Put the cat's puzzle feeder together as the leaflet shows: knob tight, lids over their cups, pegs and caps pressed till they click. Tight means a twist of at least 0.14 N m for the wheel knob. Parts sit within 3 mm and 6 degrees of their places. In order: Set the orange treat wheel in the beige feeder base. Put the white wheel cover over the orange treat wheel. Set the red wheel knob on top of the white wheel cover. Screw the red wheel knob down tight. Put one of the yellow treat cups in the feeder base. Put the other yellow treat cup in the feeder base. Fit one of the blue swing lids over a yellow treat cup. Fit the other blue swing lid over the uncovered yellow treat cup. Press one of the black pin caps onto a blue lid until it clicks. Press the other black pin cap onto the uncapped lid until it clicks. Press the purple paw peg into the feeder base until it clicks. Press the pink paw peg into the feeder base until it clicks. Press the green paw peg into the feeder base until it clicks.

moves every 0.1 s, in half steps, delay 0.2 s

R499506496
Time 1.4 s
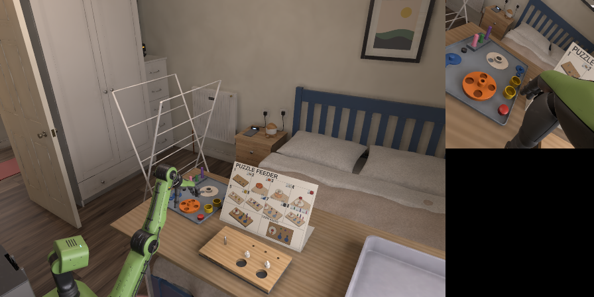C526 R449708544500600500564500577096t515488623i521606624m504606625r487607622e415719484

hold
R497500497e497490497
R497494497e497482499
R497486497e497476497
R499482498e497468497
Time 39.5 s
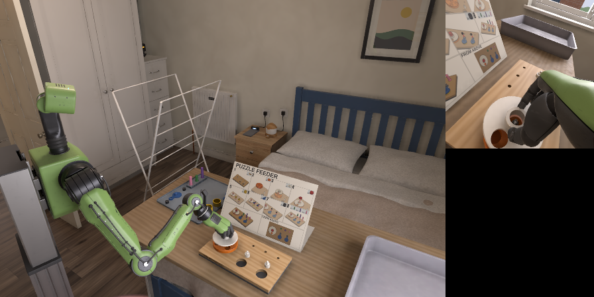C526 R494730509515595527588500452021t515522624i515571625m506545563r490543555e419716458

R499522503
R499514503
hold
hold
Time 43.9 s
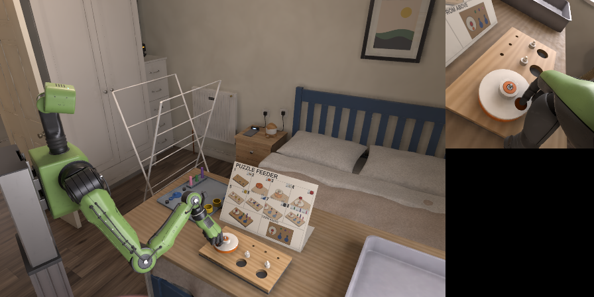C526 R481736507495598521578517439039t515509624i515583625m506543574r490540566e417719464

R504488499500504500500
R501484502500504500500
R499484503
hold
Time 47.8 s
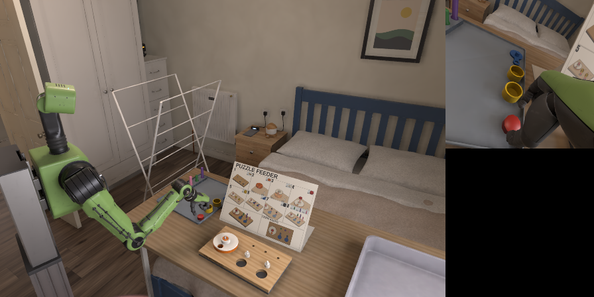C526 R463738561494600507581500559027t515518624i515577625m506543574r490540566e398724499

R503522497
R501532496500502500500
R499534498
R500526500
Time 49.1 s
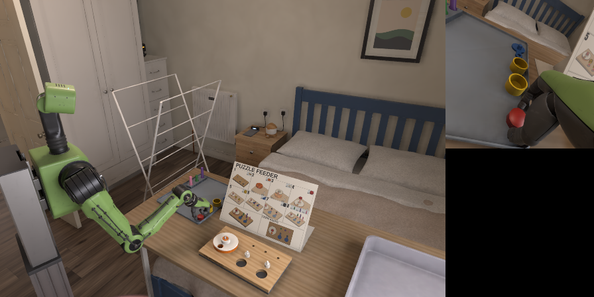C526 R464745560495600507581500558020t515522624i515572625m506543574r490540566e396725497

Rt500508498i501492498m500500498r500500498
Rt501515496i502486496m500500497r500500497
Rt501515496i502485496m500500497r500500497
Rt502516496i502484496m500500497r500500497
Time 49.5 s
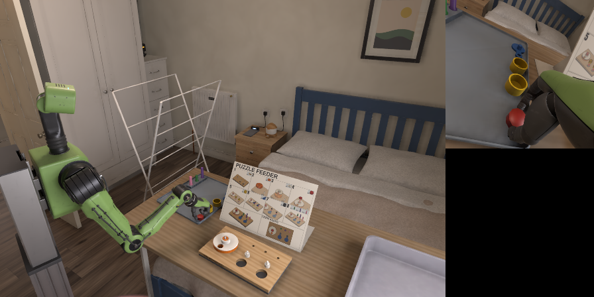C526 R464745560495600507581500558017t515524624i515570625m506543574r490540566e396725497

Rm500500497r500500497
Rm500500497r500500497
Rm500500497r500500497
R502496499
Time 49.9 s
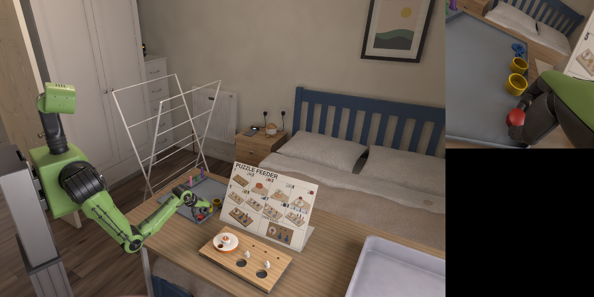C526 R464745560495600507581500558016t515525624i516569625m506543570r490540562e396725497

R501486497m500500497r500501497
R507478489500504500500
R515480476500512500500m500500497
R522482460503520501500m500501498r500501499
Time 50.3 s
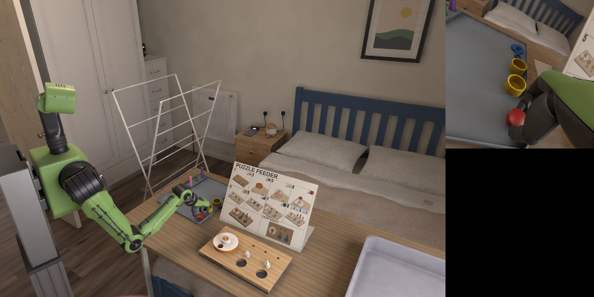C526 R464743560495600507581500558016t515525624i516569625m506543566r490541559e397725497

R531482444503528501500
R537480436503534501500
R538480433503534501500t502516496m500501499r499501499
R538480433500534500500
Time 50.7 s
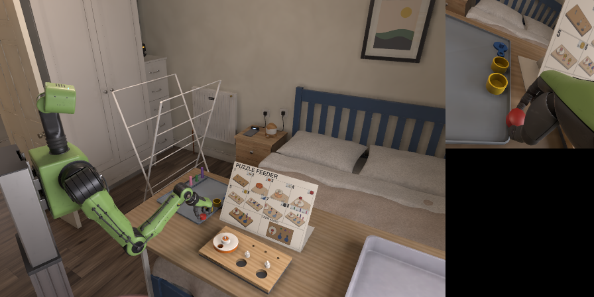C526 R469738552495599509589500546016t515525624i516569625m506544563r490542557e401725492

R538480433500534500500
R538478433500534500500
R538478433500534500500
R538478433500534500500
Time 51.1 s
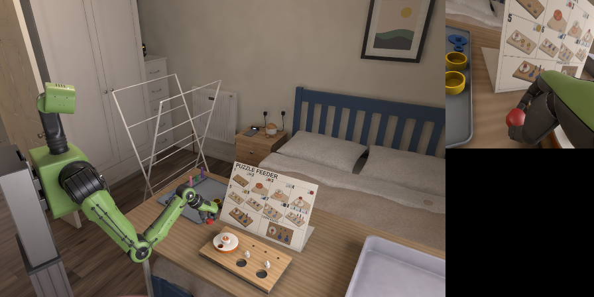C526 R477733537498599512598500521017t515525624i516569625m506545562r489543556e409723481

R536480434498534501500
R538480433498534501500
R539480435496534499500
R533482444496530501500
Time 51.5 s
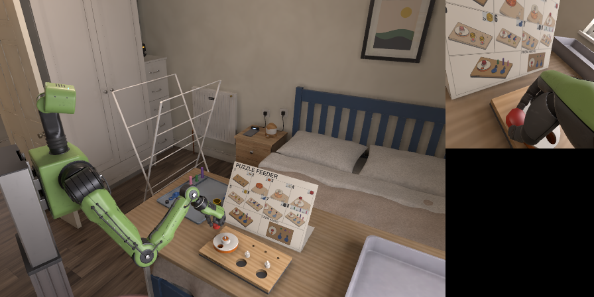C526 R485728523500599512600500494017t515525624i516569625m506545562r489543556e417719472

R524490455498524501500
R517502471497516499500
R509514484
R502518495498500501500
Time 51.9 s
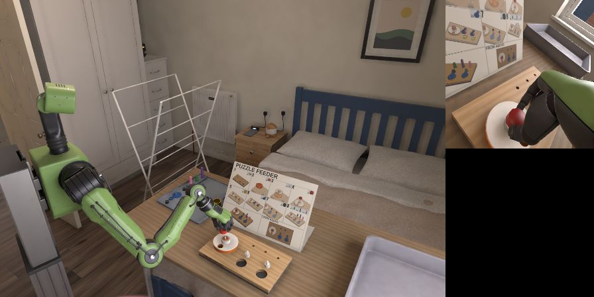C526 R493724511502600510596500472017t515525624i516569625m506545562r489543556e423714466

R500512500498498501500
hold
hold
hold
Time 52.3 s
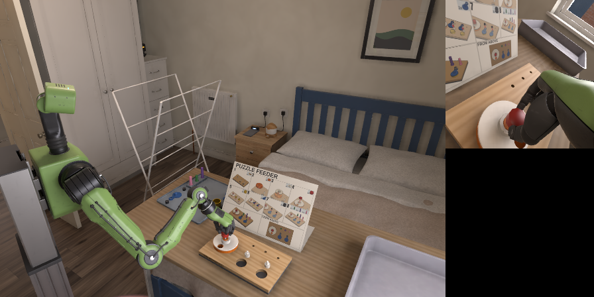C526 R494727508502600508595500470017t515525624i516569625m506545562r489543556e423714464

R499504503499496498500
R499508504501494496500
R501516504501496496500
R501520502499496498500
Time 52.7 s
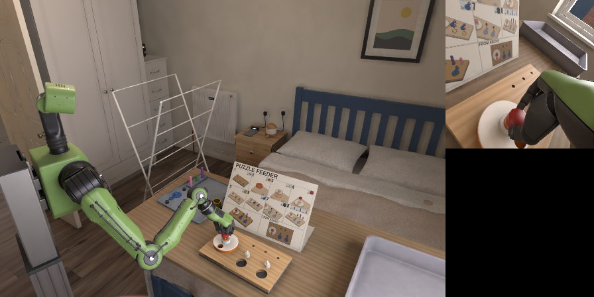C526 R494727509503600508596499472017t515525624i516569625m506545562r489543556e423714464

R499516503500498500500
hold
hold
Rt502512497i501488497
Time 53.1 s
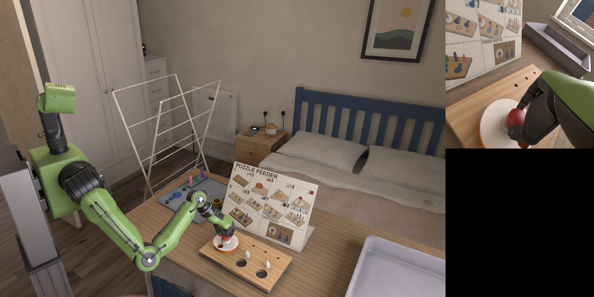C526 R494730509504600509596498474018t515525624i516570625m506545562r489543556e421715462

Rt500504499i500496499
Rt500499500i500501500
Rt500498500i500502500
Rt500497500i500503500
Rt500496500i500504500
Rt500492500i500507500m500499505r500498504
Rm500498507r500499505
Rm500499508r500500506
Rm500500506r501499506
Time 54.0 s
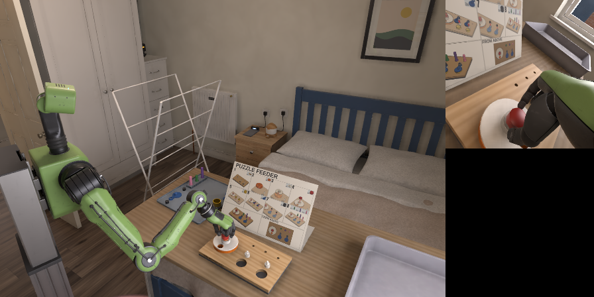C526 R494730509504600509596498474025t515520624i516575625m506545564r489542557e421715462

R498502501m500500504
R490502497498500501500m500500503r501499503
R481504494
R473504490496498501500r500500501
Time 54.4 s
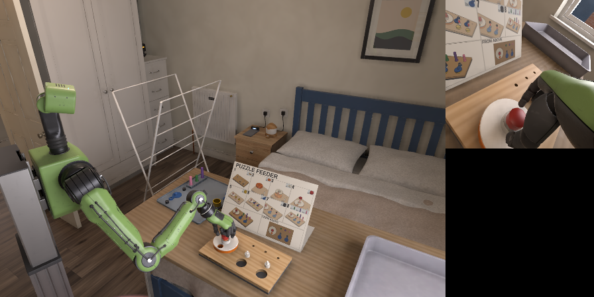C526 R494730509504600509596498474031t515515624i516578625m506544572r490541564e421715462

R469504490494498502500
R466504495495494504500
R465504502493490505500i500498500
R467504514492482503500i500496500
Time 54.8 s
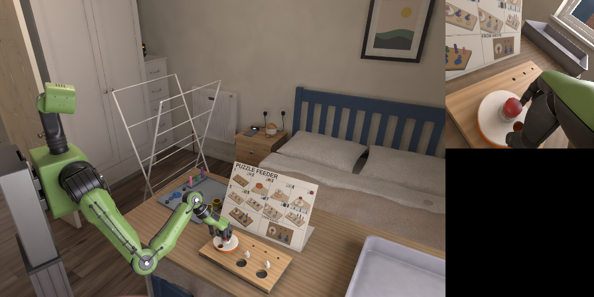C526 R489730506503600506597498475032t515515624i515581625m506544574r490541566e419716459

R475502526492476503500i500495500
R487502536496476501500i502494500
R501504544498480501500
R517506541500484500500i502502501
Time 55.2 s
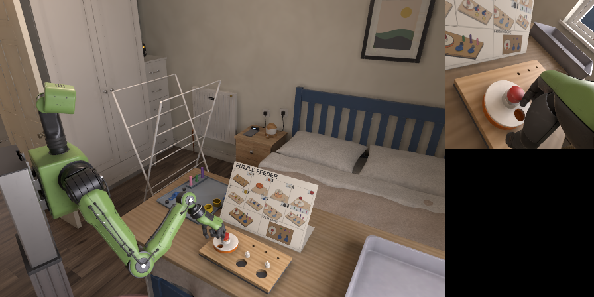C526 R482730507501600501599500486031t515515624i513579625m506544574r490541566e416718459

R530506532500490500500i501505501
R535506515501498502500i500507501
R534504501500506500500i499507500
R528502484500512500500i499506500
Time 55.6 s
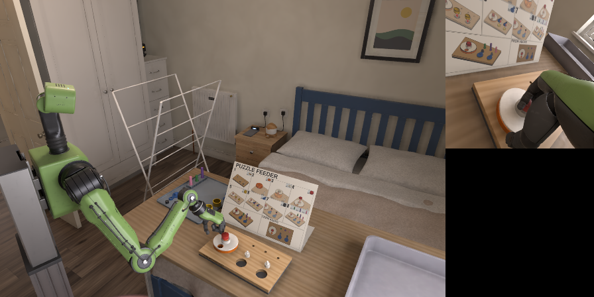C526 R484730514500600500600500498028t515515624i516573625m506544574r490541566e416719465

R520502474500516500500i499505500
R507502466500518500500i498503500
R492502465500518500500i498500500
R477502472500512500500i498497500
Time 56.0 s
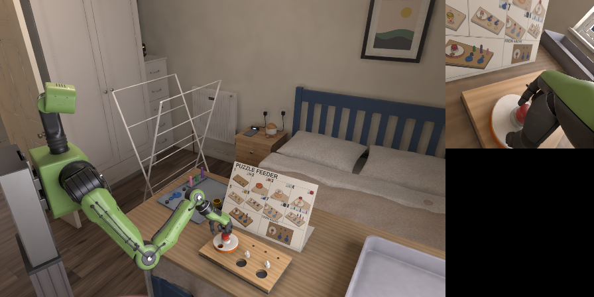C526 R491731512500600500600500490032t515515624i516581626m506544574r490541566e420717466

R469502484500506500500i499496500
R467502497500498500500i500495500
R469502513500490500500i501495500
R475504526500484500500
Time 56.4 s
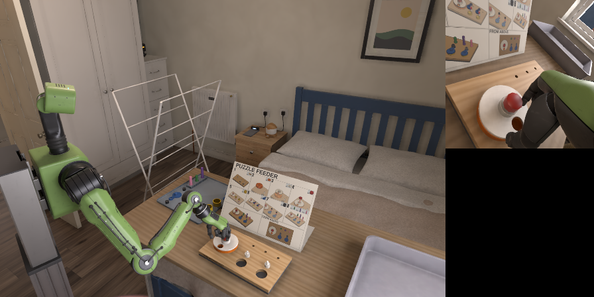C526 R487731505500600500598500481033t515515624i514583626m506544574r490541566e418717460

R485502535500480500500i502495500
R502504542500482500500i502497500
R517504543500486500500i502501500
R530506532i501505500
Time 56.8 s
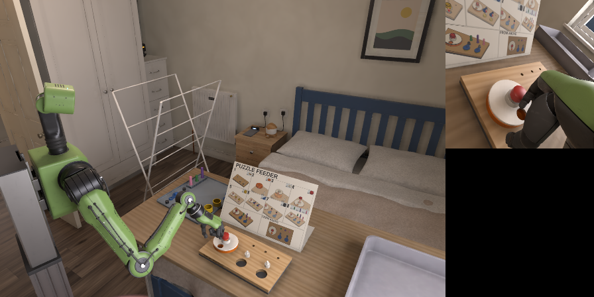C526 R481730508500600500600500491030t515515624i514576625m506543574r490541566e415719460

R536506517i501507500
R534504499500504500500i500509501
R529504486500512500500i499508501
R520504472500516500500
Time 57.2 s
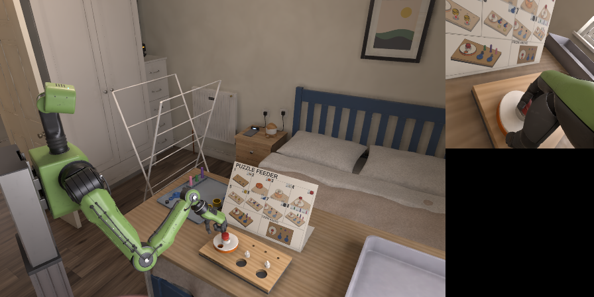C526 R486730515500600500600500497028t515515624i516574625m506544574r490541566e417718466

R508504463500518500500i498504500
R492504465500516500500
R479502471500512500500i498497499
R469502485i499496499
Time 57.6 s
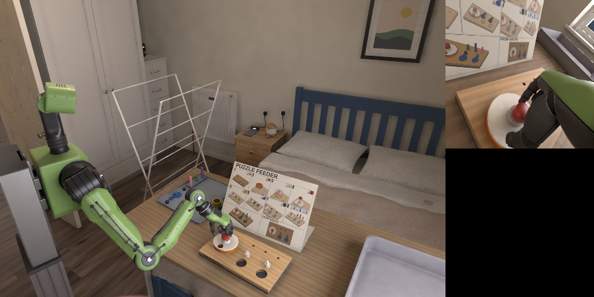C526 R491731510500600500599500487034t515515624i516584626m506544574r490541566e420716464

R465502498498498501500i499495500
R471502513500490500500i500496500
R475502526500486500500i500496500
R487502536500482500500i502495500
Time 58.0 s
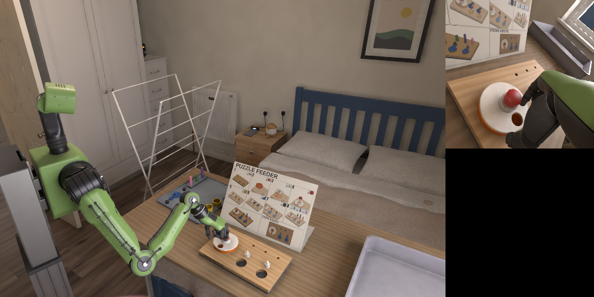C526 R485731505500600500598500483033t515515624i514582625m506544574r490541566e417717459

R501504544500480500500
R517506541500486500500
R530506530501492502500i501505501
R535506515500498500500i501507501
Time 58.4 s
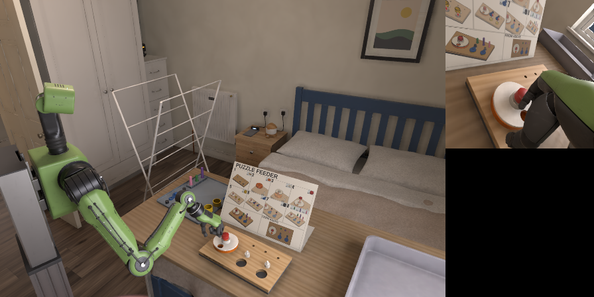C526 R481730511501600500600499494028t515515624i514573625m506543574r490541566e415719462

R536506500500504500500i500508501
R533504484500512500500i499508501
R527502475500516500500i498508500
R520504474500514500500i498505500
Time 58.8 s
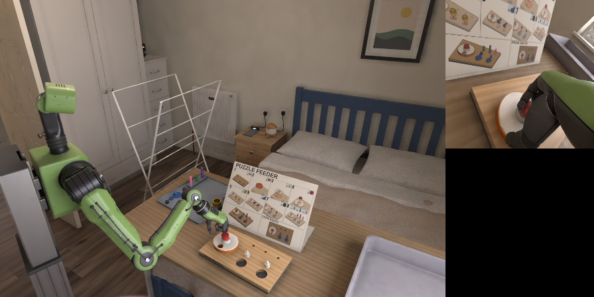C526 R488731514500600500600500496029t515515624i517574625m506544574r490541566e418718466

R516502479500510500500i498502500
R510502492500506500500i500498500
R504502501i500496500
hold
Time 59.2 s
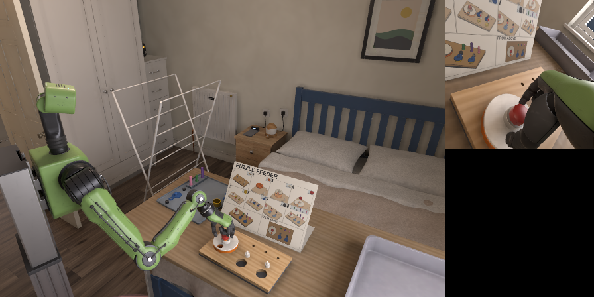C526 R493731509500600500599500487033t515515624i515583626m506544574r490541566e421716464

R501502502
R498502501
R490502497500502500500
R482502491500504500500
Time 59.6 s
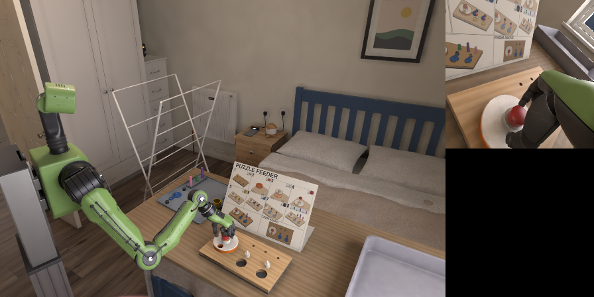C526 R493731509500600500599500486031t515515624i515579626m506544574r490541566e421716464

R474502486500506500500
R469502484500506500500
R465502491500502500500
R463502505498494501500i501495499
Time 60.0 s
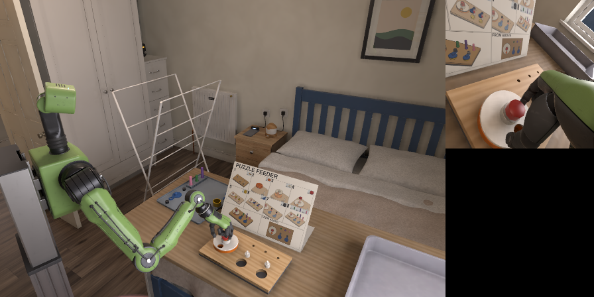C526 R490731507500600500599500483033t515515624i515582626m506544574r490541566e420716462

R471504519498488501500i501495499
R479504531500482500500i502494499
R493502541500480500500i503496500
R507504544500482500500
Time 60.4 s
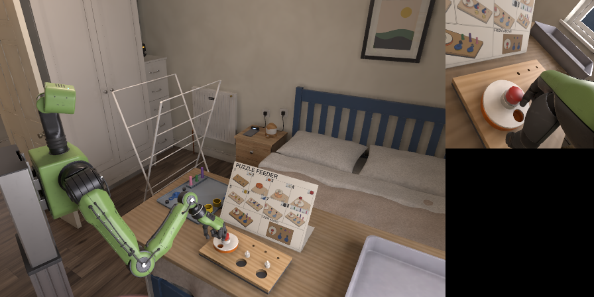C526 R483731506500600500599500486032t515515624i513580625m506544574r490541566e416718459

R523506536500488500500i501503501
R532506525i501506501
R536506506500502500500i500507501
R533504492500510500500i499507501
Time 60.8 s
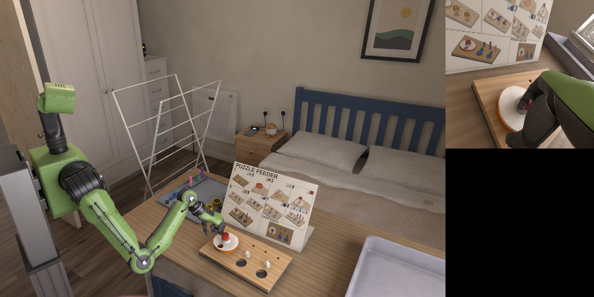C526 R484731513500600500600500498028t515515624i516572624m506544574r490541566e416719464

R524502479500514500500i498507501
R514502467500518500500
R499504462500518500500
R484504467500514500500i498498499
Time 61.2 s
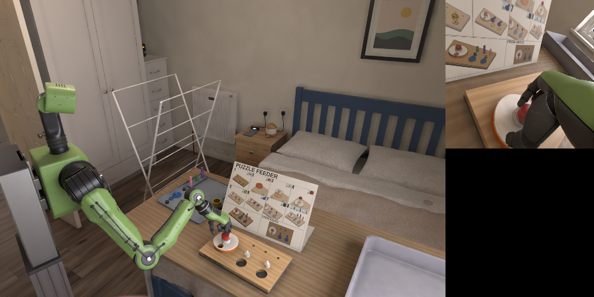C526 R490731513500600500600500492032t515515624i517580626m506544574r490541566e420717466

R474502480500508500500i499497499
R468500492i499496499
R467502508500494500500i500495500
R471504519500486500500
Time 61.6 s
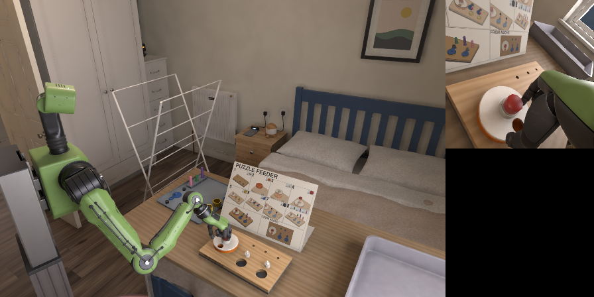C526 R488731506500600500598500482033t515515624i514583625m506544574r490541566e419717460

R482502532500482500500i502495500
R496502542500480500500i502495500
R514504544500484500500
R525508536501488502500i501504501
